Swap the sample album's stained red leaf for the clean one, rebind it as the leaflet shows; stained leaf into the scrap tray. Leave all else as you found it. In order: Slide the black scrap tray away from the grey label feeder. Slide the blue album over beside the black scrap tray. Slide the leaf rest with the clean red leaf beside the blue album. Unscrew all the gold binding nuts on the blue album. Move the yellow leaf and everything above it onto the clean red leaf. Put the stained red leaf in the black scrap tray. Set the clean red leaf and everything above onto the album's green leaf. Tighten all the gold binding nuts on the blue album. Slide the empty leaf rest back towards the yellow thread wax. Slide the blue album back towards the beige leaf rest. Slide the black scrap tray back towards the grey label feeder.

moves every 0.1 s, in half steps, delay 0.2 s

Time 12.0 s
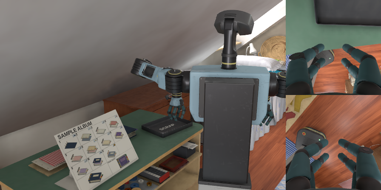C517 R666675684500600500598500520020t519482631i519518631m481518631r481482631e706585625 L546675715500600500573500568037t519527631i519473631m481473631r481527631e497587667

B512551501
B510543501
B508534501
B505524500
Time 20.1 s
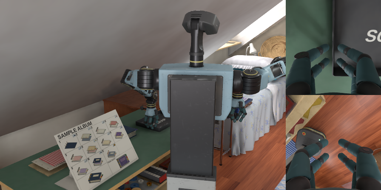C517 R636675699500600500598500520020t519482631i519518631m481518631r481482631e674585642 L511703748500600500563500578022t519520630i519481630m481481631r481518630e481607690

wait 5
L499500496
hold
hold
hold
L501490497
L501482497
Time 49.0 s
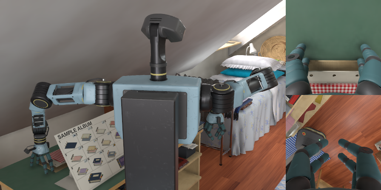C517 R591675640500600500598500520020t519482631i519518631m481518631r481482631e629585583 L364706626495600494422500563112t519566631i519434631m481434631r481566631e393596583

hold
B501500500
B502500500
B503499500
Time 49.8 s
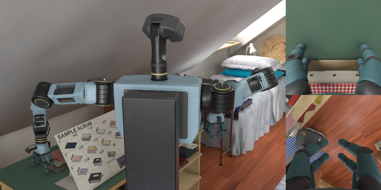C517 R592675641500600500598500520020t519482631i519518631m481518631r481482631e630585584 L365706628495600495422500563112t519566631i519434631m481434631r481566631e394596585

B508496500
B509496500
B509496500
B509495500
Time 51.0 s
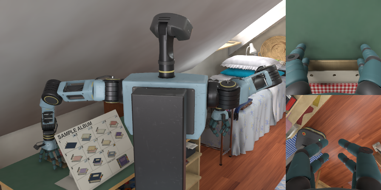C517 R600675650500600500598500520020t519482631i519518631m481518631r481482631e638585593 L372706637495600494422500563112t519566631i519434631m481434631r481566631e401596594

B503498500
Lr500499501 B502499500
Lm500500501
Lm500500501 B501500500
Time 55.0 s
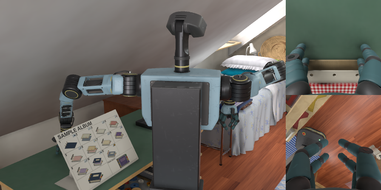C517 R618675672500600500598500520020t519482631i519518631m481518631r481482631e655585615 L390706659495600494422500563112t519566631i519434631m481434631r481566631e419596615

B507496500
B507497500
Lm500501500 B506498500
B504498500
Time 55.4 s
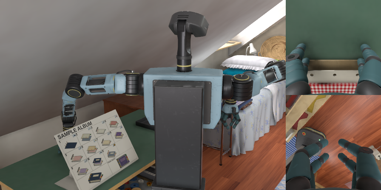C517 R620675674500600500598500520020t519482631i519518631m481518631r481482631e658585618 L392706661495600494422500563112t519566631i519434631m481434631r481567631e421596618

B503498500
Lm500500501
Lm500500501
B501500500
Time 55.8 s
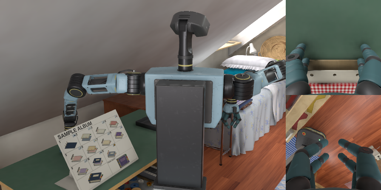C517 R622675677500600500598500520020t519482631i519518631m481518631r481482631e659585619 L394706664495600494422500563112t519566631i519434631m481435631r481567631e423596620

B502499500
Lr500498500 B503498500
B505497500
Lr500498500 B506497500
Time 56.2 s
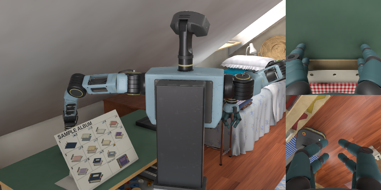C517 R622675677500600500598500520020t519482631i519518631m481518631r481482631e659585620 L394706664495600494422500563112t519566631i519434631m481434631r481567631e423596621

B507497500
B508497500
B509496500
Lm500501500 B509495500
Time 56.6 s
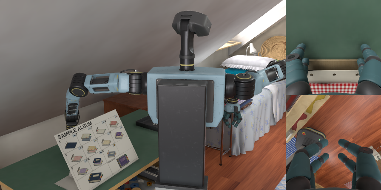C517 R624675679500600500598500520020t519482631i519518631m481518631r481482631e661585622 L396706666495600494422500563112t519566631i519434631m481434631r481566631e425596623

B509495500
B509496499
Lr500499501 B509496499
B509496500
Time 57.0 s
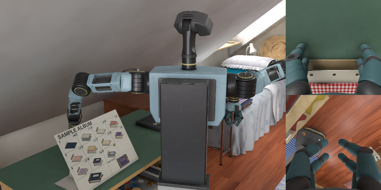C517 R626675683500600500598500520020t519482631i519518631m481518631r481482631e664585625 L399706669495600494422500563112t519566631i519434631m481434631r481566631e427596626

B509496501
Lm500502501 B508496500
Lr500498501 B507496500
B506497500
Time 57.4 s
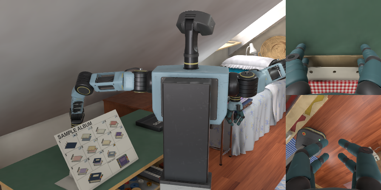C517 R629675686500600500598500520020t519482631i519518631m481518631r481482631e667585629 L401706673495600494422500563112t519566631i519434631m481433631r481567631e430596629

B505498500
Lm500503501r500497501 B504498500
hold
hold
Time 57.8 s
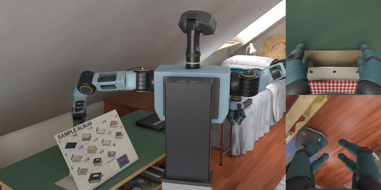C517 R631675688500600500598500520020t519482631i519518631m481518631r481482631e669585631 L404706675495600494422500563112t519566631i519434631m481433631r481566631e432596632

B501500500
B502499500
B503498500
B504498500
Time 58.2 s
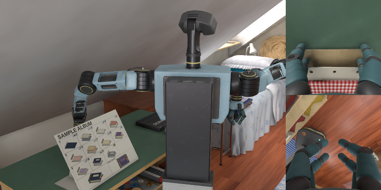C517 R632675689500600500598500520020t519482631i519518631m481518631r481482631e669585632 L404706676495600495422500563112t519566631i519434631m481434631r481566631e433596632

B506498500
B507497500
B508496500
B508496500
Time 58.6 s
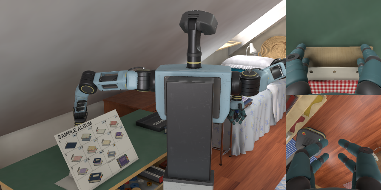C517 R633675690500600500598500520020t519482631i519518631m481518631r481482631e670585633 L405706677495600495422500563112t519566631i519434631m481434631r481566631e434596634

Lm500502501 B509496500
B509495500
Lr500499501 B509495500
B509496500
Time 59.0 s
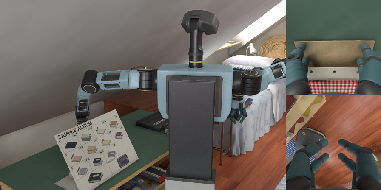C517 R635675693500600500598500520020t519482631i519518631m481518631r481482631e673585636 L408706680495600494422500563112t519566631i519434631m481434631r481566631e436596637

B509496500
B508496500
B507497500
B506497499
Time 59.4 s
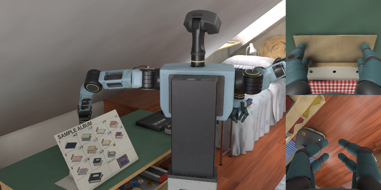C517 R638675697500600500598500520020t519482631i519518631m481518631r481482631e676585640 L410706684495600494422500563112t519566631i519434631m481434631r481566631e439596640

B505497499
hold
Lm500501501r500497500 B502499500
hold
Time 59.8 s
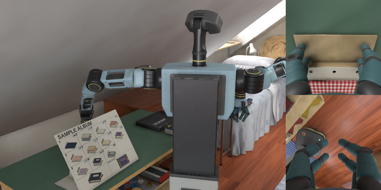C517 R640675699500600500598500519020t519482631i519518631m481518631r481482631e678585642 L412706686495600494422500563112t519566631i519434631m481434631r481567631e441596643

hold
B502499500
B504498500
B506498500
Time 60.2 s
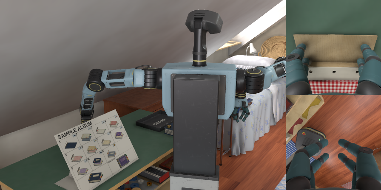C517 R641675699500600500598500519020t519482631i519518631m481518631r481482631e678585642 L413706687495600494422500563112t519566631i519434631m481434631r481566631e442596643

Lm500502500 B507497500
Lr500499501 B507496500
B508496500
B509496500
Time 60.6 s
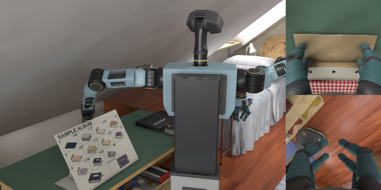C517 R642675702500600500598500519020t519482631i519518631m481518631r481482631e679585644 L414706689496600494422500563112t519566631i519434631m481433631r481565631e443596645

Lm500502501 B509496500
B509495500
B509495500
B509496500
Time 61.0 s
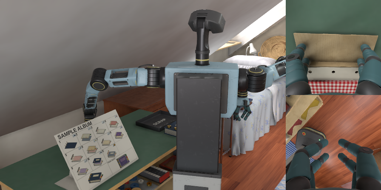C517 R644675704500600500598500519020t519482631i519518631m481518631r481482631e682585647 L417706691495600494422500563112t519566631i519434631m481434631r481566631e446596648

B508497500
B507497500
B506497500
B504498500
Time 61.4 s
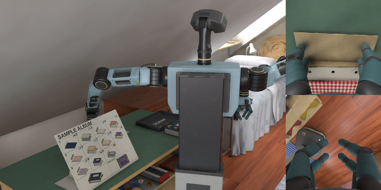C517 R648675708500600500598500519020t519482631i519518631m481518631r481482631e685585651 L420706695495600494422500563112t519566631i519434631m481434631r481566631e448596652

B503498500
hold
hold
Lr500498501 B501500500
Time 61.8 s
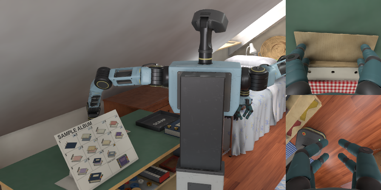C517 R649675710500600500598500519020t519482631i519518631m481518631r481482631e686585652 L421706697495600494422500563112t519566631i519434631m481434631r481566631e450596653

B503499500
B504498500
Lm500503501 B506497500
B507497500
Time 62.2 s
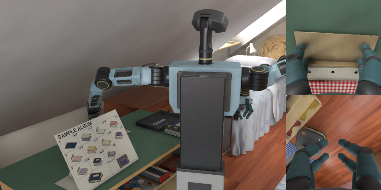C517 R649675710500600500598500519020t519482631i519518631m481518631r481482631e687585653 L421706697495600494422500563112t519566631i519434631m481434631r481566631e450596654

B508496500
B508496500
Lm500502501 B509496500
B509496500
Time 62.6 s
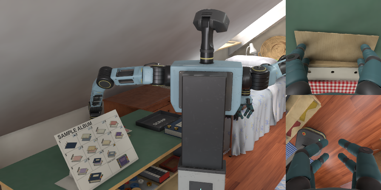C517 R651675713500600500598500519020t519482631i519518631m481518631r481482631e689585656 L424706700495600494422500563112t519566631i519434631m481434631r481566631e452596657

B509495500
B509495500
Lr500497501 B509496500
B508497500
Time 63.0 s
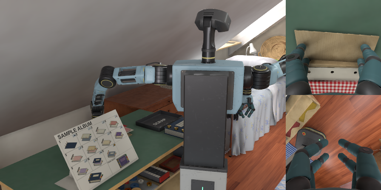C517 R654675716500600500598500519020t519482631i519518631m481518631r481482631e691585659 L426706703495600494422500563112t519566631i519434631m481434631r481566631e455596660

B507497500
B505497500
B504497500
B503498500
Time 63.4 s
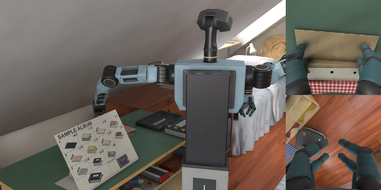C517 R656675719500600500598500519020t519482631i519518631m481518631r481482631e694585662 L428706706495600494422500563112t519566631i519434631m481434631r481566631e457596663

hold
B502500500
B503499500
hold
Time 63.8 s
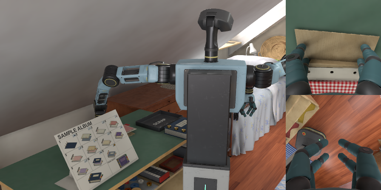C517 R658675720500600500598500519020t519482631i519518631m481518631r481482631e695585663 L430706707495600494422500563112t519566631i519434631m481434631r481566631e458596664

hold
hold
hold
L500500500
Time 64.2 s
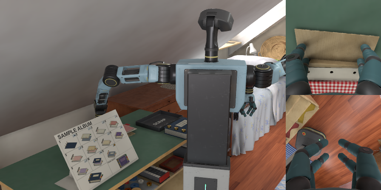C517 R658675721500600500598500519020t519482631i519518631m481518631r481482631e695585664 L430706708495600494422500563112t519566631i519434631m481434631r481566631e459596664

hold
L497498499500498500500m500503501r500498501
L495496496
L492488491
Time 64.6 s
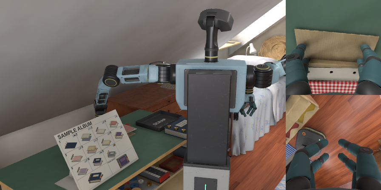C517 R658675721500600500598500519020t519482631i519518631m481518631r481482631e695585664 L430706708495600494422500563112t519566631i519434631m481434631r481566631e459596665

L489476488e493488483
L492462488r500501500e494482473
L496450491m500502500e494478466
L499442496m500499500r500502499
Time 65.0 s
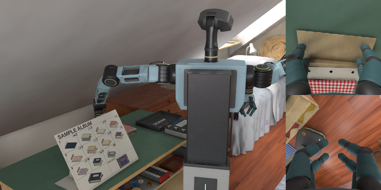C517 R658675721500600500598500519020t519482631i519518631m481518631r481482631e695585663 L429704708496600495422500562112t519566631i519434631m481435631r481564632e459595663

L501440497m500498499
L501450497
L501464497
L501478497
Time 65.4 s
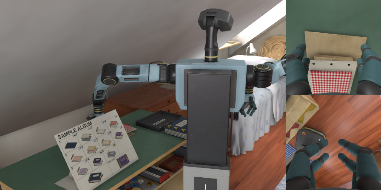C517 R658675721500600500598500519020t519482631i519518631m481518631r481482631e695585663 L428694707495600495422500562112t519566631i519434631m481435631r481566631e457592657

hold
hold
hold
hold
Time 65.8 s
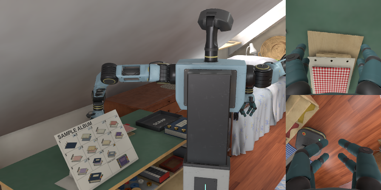C517 R658675721500600500598500519020t519482631i519518631m481518631r481482631e695585664 L428691707496600494422500562112t519566631i519434631m481434631r481566631e457590654

L510498508
L521498520502502499500
L539500539
L554500555502504499500
L566500569502504499500
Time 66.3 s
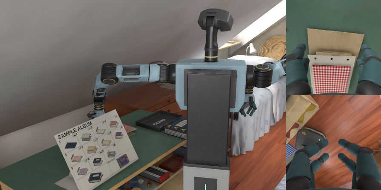C517 R658675721500600500598500519020t519482631i519518631m481518631r481482631e695585664 L430691709496600495422500562112t519566631i519434631m481434631r481566631e457590655

L572498574503504498500
L573498576503504498500
L575498577503506498500
L575498577503506498500
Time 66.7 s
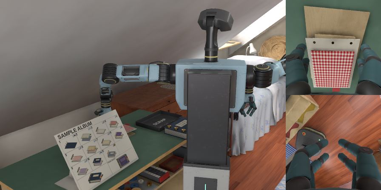C517 R658675721500600500598500519020t519482631i519518631m481518631r481482631e695585664 L440691720496600496423500564112t519566631i519434631m481434631r481566631e458592661

L575498577505506497500
L575498577
L575500577503504498500
L573498579503504498500
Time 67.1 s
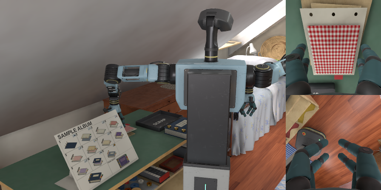C517 R658675721500600500598500519020t519482631i519518631m481518631r481482631e695585663 L451691732498600497425500566112t519566631i519434631m481434631r481566631e460594669

L573500576503506498500
L571502572
L569506569503504498500
L562512562e542516566
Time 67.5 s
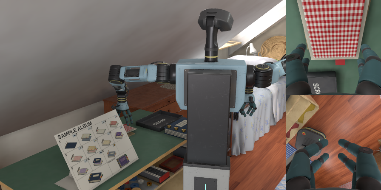C517 R658675721500600500598500519020t519482631i519518631m481518631r481482631e695585663 L463691745499600498427500568112t519566631i519434631m481434631r481566631e464597680

L554514555
L544512543503500501500
L532508529
L517506515
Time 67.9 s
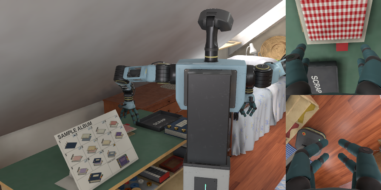C517 R658675721500600500598500519020t519482631i519518631m481518631r481482631e695585663 L475694758500600499428501569112t519566631i519434631m481434631r481566631e471600690

L508502504
hold
hold
L501504497
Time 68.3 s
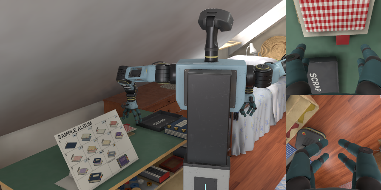C517 R658675721500600500598500519020t519482631i519518631m481518631r481482631e696585663 L478695761500600500428500569112t519566631i519434631m481434631r481566631e474602694

L501510497
L501522497
L501530497
L502536499
L501534497
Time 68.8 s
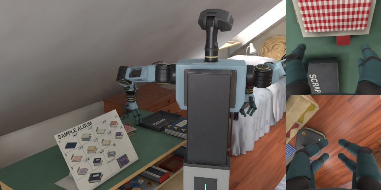C517 R658675721500600500598500519020t519482631i519518631m481518631r481482631e695585663 L478697761500600500428500569112t519566631i519434631m481434631r481566631e475603694

L499526496
L497516492
L492506488
L489502483
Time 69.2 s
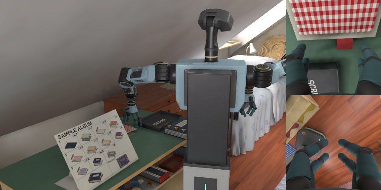C517 R658675721500600500598500519020t519482631i519518631m481518631r481482631e695585663 L478702761500600500428500569112t519566631i519434631m481434631r481566631e477606696

L484498480
L481498476
L478498474
L475498471
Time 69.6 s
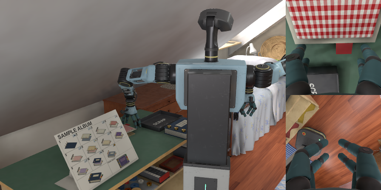C517 R658675721500600500598500519020t519482631i519518631m481518631r481482631e696585663 L476704759500600500428500569112t519566631i519434631m481434631r481566631e476606695

L475498471
L475498471
L475498471
L475498471
